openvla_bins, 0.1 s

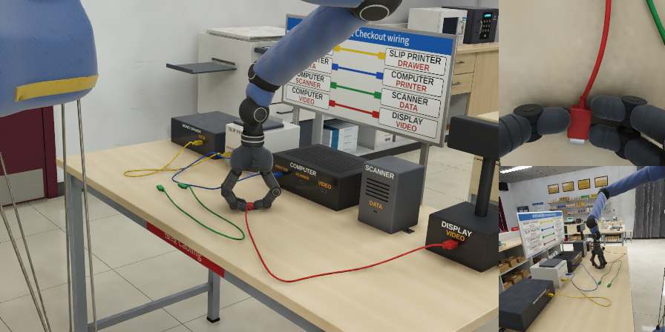R -1 112 1682, -5 95 32, -100 -3 -7, 17, tips 0 -22 158, 15 17 160, -15 17 160. Base. Camera 1426, 4 -95 -31

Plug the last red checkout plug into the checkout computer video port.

128 128 128 128 128 128 1 128 128 127 128 127 127 128 127 127 128 128 128
